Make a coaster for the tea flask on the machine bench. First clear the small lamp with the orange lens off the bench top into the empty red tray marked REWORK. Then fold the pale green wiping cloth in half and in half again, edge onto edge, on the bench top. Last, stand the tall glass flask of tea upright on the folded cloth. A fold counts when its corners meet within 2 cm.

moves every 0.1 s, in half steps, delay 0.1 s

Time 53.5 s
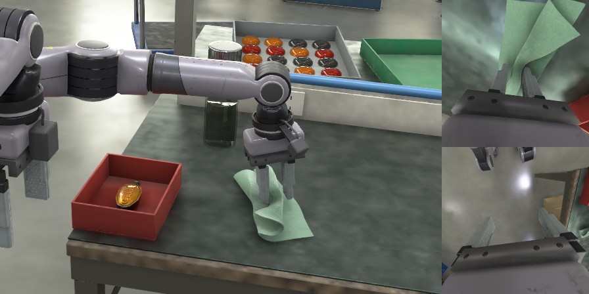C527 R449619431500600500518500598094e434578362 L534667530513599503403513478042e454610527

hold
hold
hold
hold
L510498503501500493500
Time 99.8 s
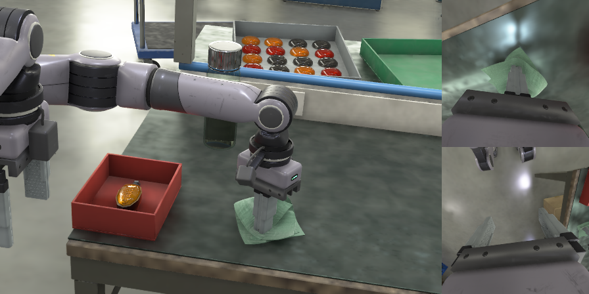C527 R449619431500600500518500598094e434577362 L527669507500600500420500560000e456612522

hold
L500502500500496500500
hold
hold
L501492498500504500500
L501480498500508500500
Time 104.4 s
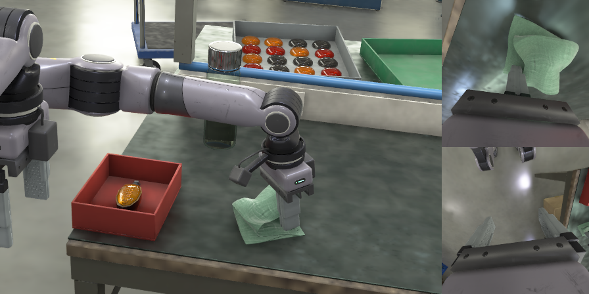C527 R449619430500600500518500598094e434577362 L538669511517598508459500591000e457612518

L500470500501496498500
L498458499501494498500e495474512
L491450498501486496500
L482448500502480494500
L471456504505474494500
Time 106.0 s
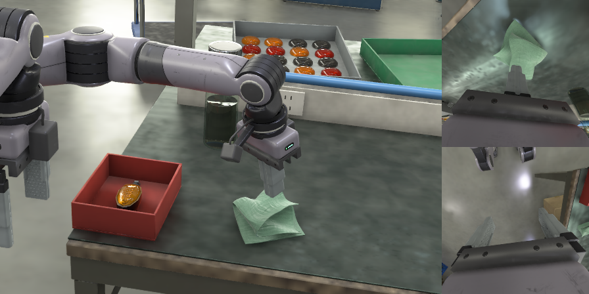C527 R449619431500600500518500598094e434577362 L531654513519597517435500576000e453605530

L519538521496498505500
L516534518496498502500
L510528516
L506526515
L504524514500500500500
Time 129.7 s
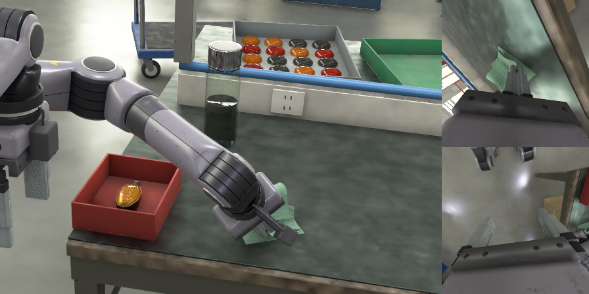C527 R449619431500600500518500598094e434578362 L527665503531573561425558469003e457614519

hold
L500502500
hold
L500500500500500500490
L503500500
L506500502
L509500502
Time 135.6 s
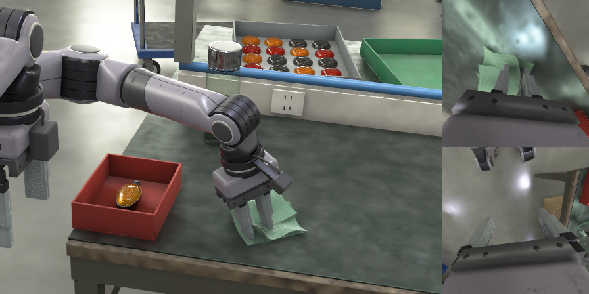C527 R449619430500600500518500598094e434577362 L524668506526595514416530455026e448615537

L499504502510504485500
L500504503507502488496
hold
L502504501501500498496
hold
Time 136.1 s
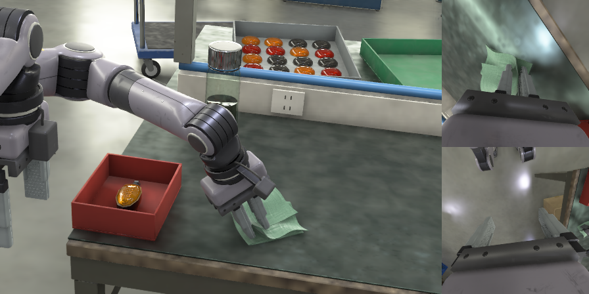C527 R449619430500600500518500598094e434577362 L524667506539590519419543460018e446616540

L502504501500500500496
hold
L502502501500500500497
hold
L500502500500500500497
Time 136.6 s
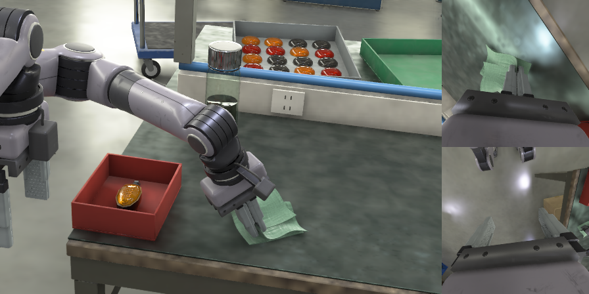C527 R449619431500600500518500598094e434577362 L524668506539590519419543460005e446616540

hold
hold
L500502500500500500506
hold
hold
hold
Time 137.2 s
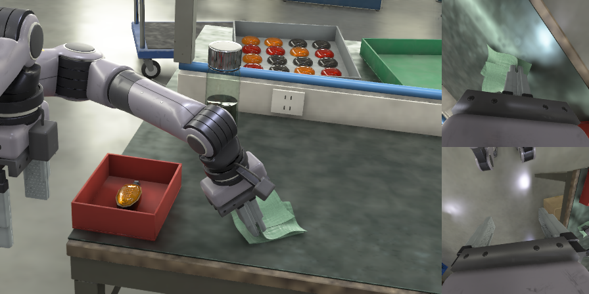C527 R449619431500600500518500598094e434577362 L524668506539590520420544460008e446616540

L500502500500500500506
hold
L498504499500500503500
L498500499498500506500
L497496497495500509505
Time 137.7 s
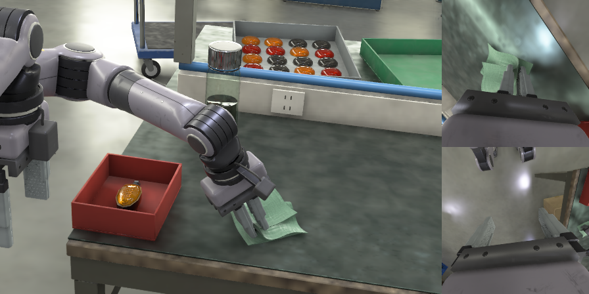C527 R449619431500600500518500598094e434577362 L524668506539590519419543460013e446616540

L495488496494500511500
L497480497494500511504
L498470496494500511500
L497464497495498512503
L499460504493496515500
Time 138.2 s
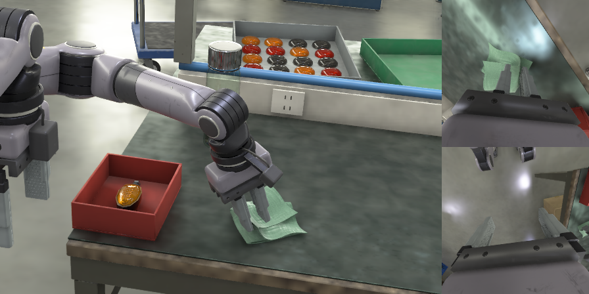C527 R449619431500600500518500598094e434577362 L523663505530594515416533458025e447614539

L499464517489496519503
L499468533485496524500
L497472544484496528500
L496476554485496527500e511476483
L491486560486496523500e508478491
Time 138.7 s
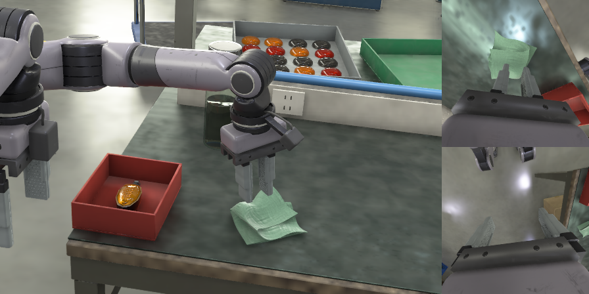C527 R449619431500600500518500598094e434577362 L523654513509599505413510452028e450610535

L488496568493494515500
L486504567496494507503
L488506552
L491508536500498500500
L496504517
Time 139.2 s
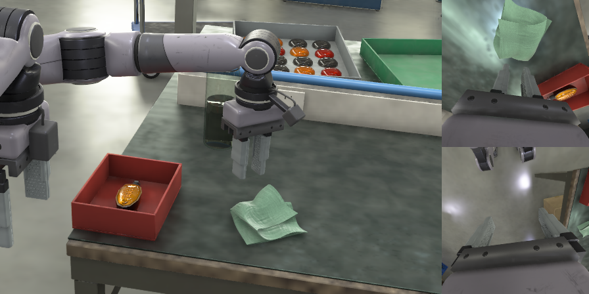C527 R449619431500600500518500598094e434578362 L520654528500600499414499448028e449607537

hold
hold
hold
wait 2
L511504506502500494488
L520510514503500490479
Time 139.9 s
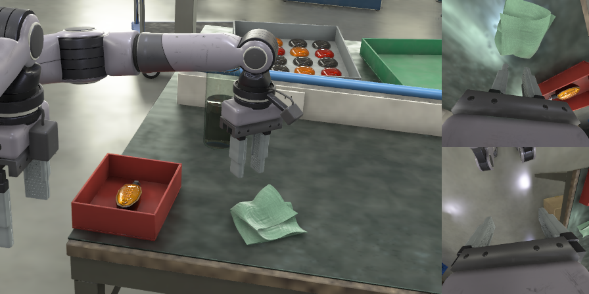C527 R449619431500600500518500598094e434578362 L520654530500600500414500448031e448607538

L522522518503500490500
L520530517502500488500
L515534507
L510530501
L511520493
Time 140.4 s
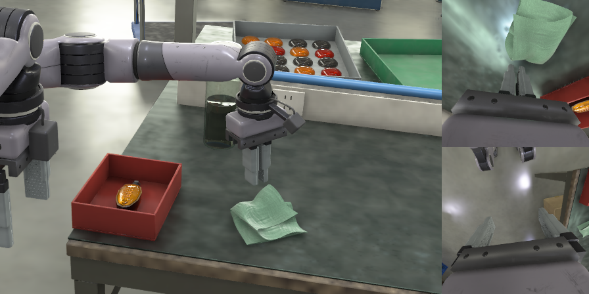C527 R449619431500600500518500598094e434578362 L525661533508600501415508448010e448610538

L512508492
L513502490
L513500490
L513500490
L513500490
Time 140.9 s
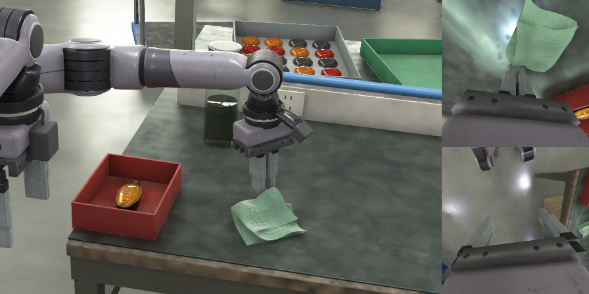C527 R449619431500600500518500598094e434578362 L528663531508600501415508448010e451611533

L513500490
L513500490
L513500490
L512500492
L507500495
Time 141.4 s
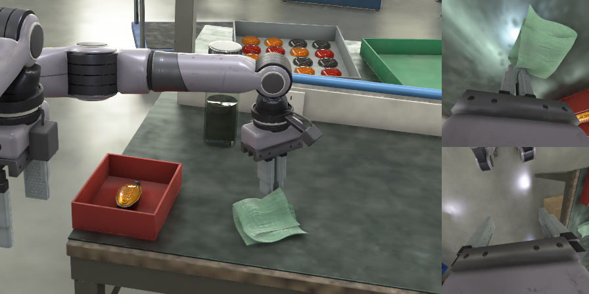C527 R449619431500600500518500598094e434578362 L531663528508600501415508448010e454610527

hold
hold
L503502497
L505502491
L507500488
L506498489
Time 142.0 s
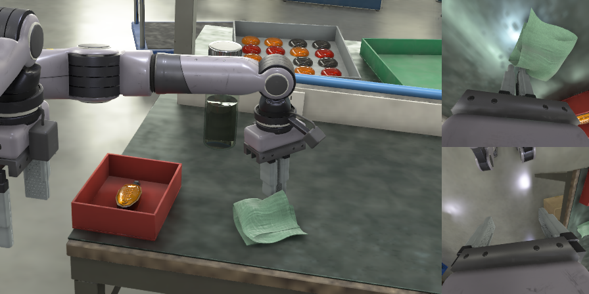C527 R449619431500600500518500598094e434578362 L532663527508600501415508448010e456609524

L506500489
L505500491
hold
hold
L500500500
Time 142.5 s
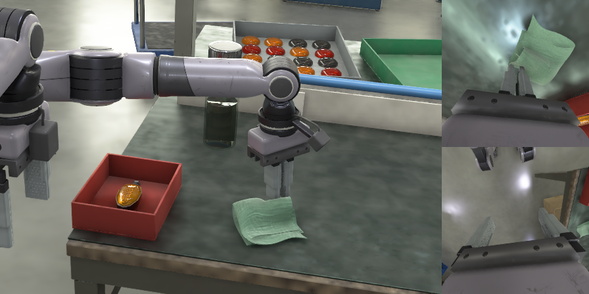C527 R449619431500600500518500598094e434578362 L534663524508600502415508448010e457609520

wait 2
L499494504
L495484509
L495472509
L496464505500502500503
L501466496504512501500
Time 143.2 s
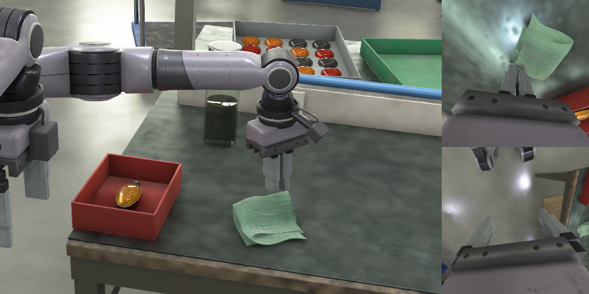C527 R449619431500600500518500598094e434578362 L533658526508600501415508448010e456608522

L505476488509524502506
L508488484510532503500
L507496482510534503504
L507500482510536503500
L508500484510536503503
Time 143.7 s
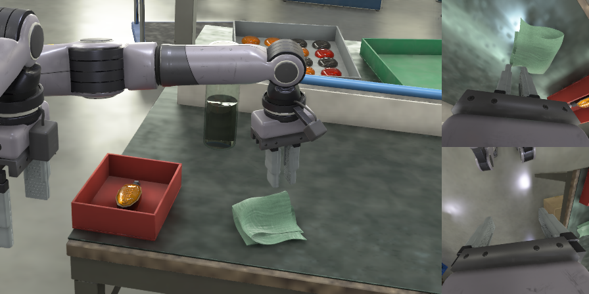C527 R449619431500600500518500598094e434578362 L534654522507599507405509471019e458604517

L510500482510536503500
L510500482512536502503
L508500484512536502500
L507502485510536503503
L508500484510536503500
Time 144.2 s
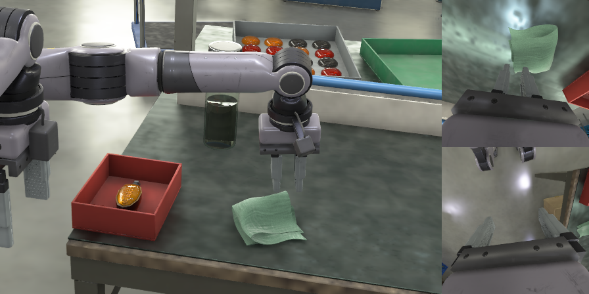C527 R449619431500600500518500598094e434578362 L537654518509599514400508505029e460604510

L508500484510536503503
L508500484509536502500
L510500482509536502504
L508500484510536503500
L508498481512536502503
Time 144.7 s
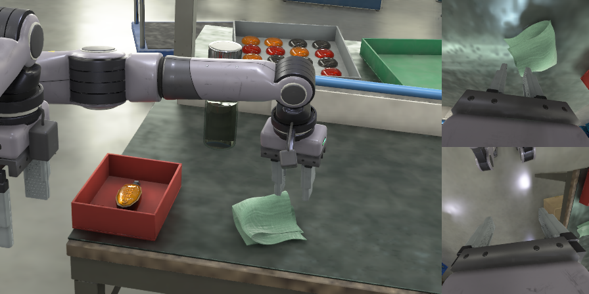C527 R449619431500600500518500598094e434578362 L539654513512597520408504538035e460604507

L510500482512534502500
L510500485510534503503
L509500479510536503500
L510500482510536503500e500496503
L510504485510536503500
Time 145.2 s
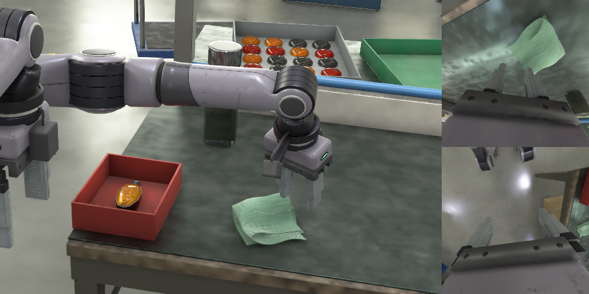C527 R449619431500600500518500598094e434578362 L541654508517595525425496566041e460605505

L511508483510536503500
L508516484510536503500
L507518488509534502503
L505516494507526501500
L504512495504518501500
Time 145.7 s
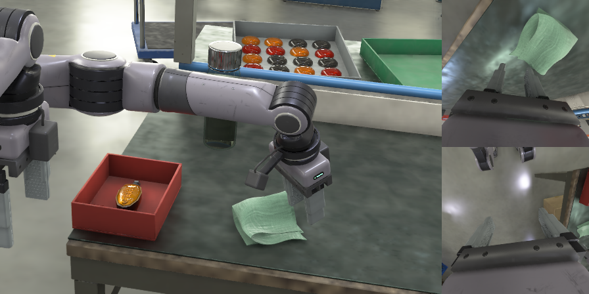C527 R449619431500600500518500598094e434577362 L543657505523593527449488585042e460606506

hold
hold
L500500500500500500500
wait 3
L502510501501500498504
L503520505503500500509
L504528508503500500500
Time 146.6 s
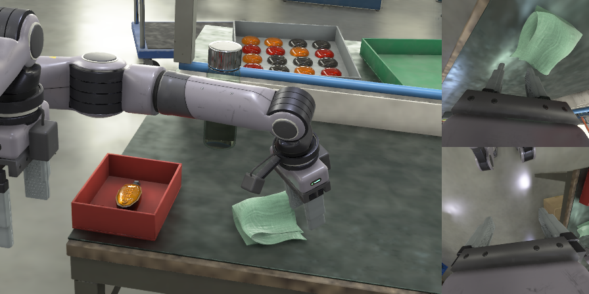C527 R449619431500600500518500598094e434577362 L544659504525593528455486588044e460607507

L502528507
L499524507501500498500
L499520507
L499518504
L499516504
